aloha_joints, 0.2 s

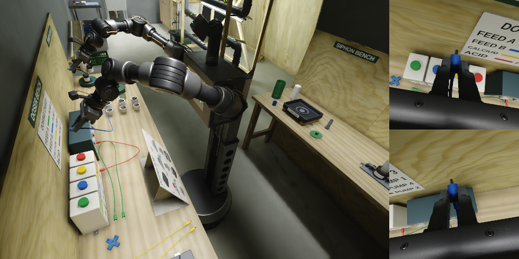R joints 125 51 -117 85 -54 -4 -55, 711 -444 520, 72 0 -70, 0 -100 0, 13. L joints 127 11 -121 88 -57 -8 -12, 709 116 519, 71 0 -70, 0 -100 0, 13. Torso joints 859. Base. Camera 560 852 1071, -35 -67 -66, -91 41 6
[2.213, 0.194, -2.109, 1.544, -1.000, -0.137, -0.217, 0.12, 2.175, 0.890, -2.044, 1.486, -0.937, -0.070, -0.967, 0.12, 0.859, 0.000, 0.000, 0.000]

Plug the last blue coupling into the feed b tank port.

[2.155, 0.165, -2.123, 1.520, -0.975, -0.173, -0.208, 0.00, 2.114, 0.879, -2.046, 1.487, -0.897, -0.102, -0.962, 0.04, 0.858, 0.000, 0.000, 0.000]
